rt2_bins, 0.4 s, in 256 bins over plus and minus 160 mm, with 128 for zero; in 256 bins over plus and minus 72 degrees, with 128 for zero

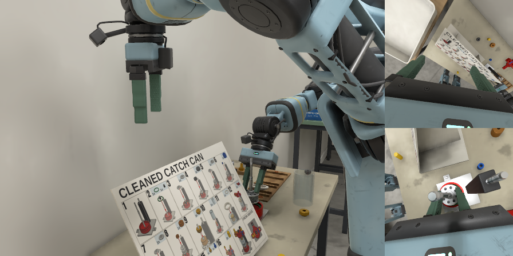R 365 -110 95, 5 52 -85, 99 -11 -1, 32. L 402 356 411, 0 0 -100, 40 -92 0, 110. Base. Camera 21 866 515, 48 -85 -21, -87 -49 -2

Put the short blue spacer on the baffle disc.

0 128 128 171 128 128 128 181 128 128 128 128 128 128 0 128 128 128
